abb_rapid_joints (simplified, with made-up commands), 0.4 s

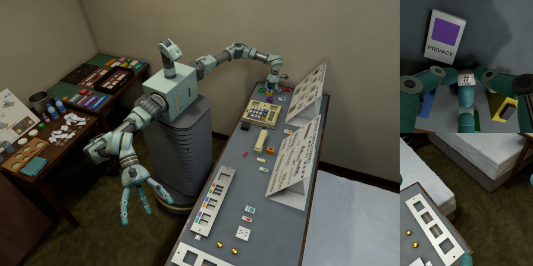R joints 153 82 -114 88 -142 90 -58, 485 -682 437, 76 -43 -49, -64 -63 -44, 142, tips 0 -82 147, 71 41 147, -71 41 147. L joints 82 81 -94 71 -116 95 -70, 392 650 15, 0 0 -100, 85 -52 0, 14, tips 0 17 147, 14 -11 146, -9 -5 144. Torso joints 292. Base. Camera 876 -893 1182, -42 56 -71, 83 56 -6
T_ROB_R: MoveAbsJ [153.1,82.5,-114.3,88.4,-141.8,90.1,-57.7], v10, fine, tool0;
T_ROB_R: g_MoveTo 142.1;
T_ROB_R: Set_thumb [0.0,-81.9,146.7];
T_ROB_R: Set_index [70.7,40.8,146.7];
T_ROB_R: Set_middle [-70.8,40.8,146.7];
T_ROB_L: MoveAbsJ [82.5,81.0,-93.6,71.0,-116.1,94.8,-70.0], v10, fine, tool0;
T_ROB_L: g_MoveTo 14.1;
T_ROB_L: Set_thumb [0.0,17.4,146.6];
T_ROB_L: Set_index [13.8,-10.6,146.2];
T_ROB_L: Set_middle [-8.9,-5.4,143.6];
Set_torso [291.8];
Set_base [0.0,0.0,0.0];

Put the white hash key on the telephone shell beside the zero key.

T_ROB_R: Set_thumb [0.0,-81.8,146.7];
T_ROB_R: Set_middle [-70.7,40.8,146.8];
T_ROB_L: MoveAbsJ [88.3,81.9,-92.4,72.6,-121.8,104.2,-73.4], v80, fine, tool0;
T_ROB_L: g_MoveTo 0.3;
T_ROB_L: Set_thumb [0.0,10.1,143.8];
T_ROB_L: Set_index [7.6,-0.6,142.1];
T_ROB_L: Set_middle [-6.9,-4.1,142.7];
